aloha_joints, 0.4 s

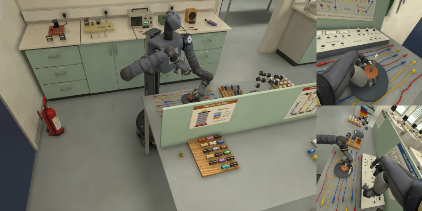R joints 133 76 -93 132 -67 76 -150, 358 -210 349, -6 9 -99, 84 54 0, 40, tips 15 9 116, 15 85 117, 7 43 74, -10 40 66, -22 39 60. L joints 20 15 -33 108 67 -77 14, 384 -56 51, -53 -49 -70, -68 73 0, 33, tips 15 -13 124, 15 -79 125, 6 -44 65, -10 -42 57, -22 -41 52. Torso joints 712. Base. Camera 1008 -1283 1238, -45 56 -70, 76 65 3
[0.355, 0.262, -0.572, 1.890, 1.176, -1.337, 0.243, 0.35, 0.015, -0.013, 0.124, 0.015, -0.079, 0.125, 0.006, -0.044, 0.065, -0.010, -0.042, 0.057, -0.022, -0.041, 0.052, 2.322, 1.330, -1.616, 2.297, -1.177, 1.327, -2.610, 0.42, 0.015, 0.009, 0.116, 0.015, 0.085, 0.117, 0.007, 0.043, 0.074, -0.010, 0.040, 0.066, -0.022, 0.039, 0.060, 0.712, 0.000, 0.000, 0.000]

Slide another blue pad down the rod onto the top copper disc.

[0.362, 0.264, -0.569, 1.901, 1.179, -1.346, 0.257, 0.39, 0.015, -0.011, 0.124, 0.015, -0.082, 0.125, 0.006, -0.044, 0.072, -0.010, -0.041, 0.061, -0.022, -0.040, 0.055, 2.322, 1.330, -1.616, 2.297, -1.178, 1.327, -2.609, 0.42, 0.015, 0.009, 0.116, 0.015, 0.086, 0.117, 0.007, 0.043, 0.075, -0.010, 0.040, 0.066, -0.021, 0.039, 0.059, 0.712, 0.000, 0.000, 0.000]
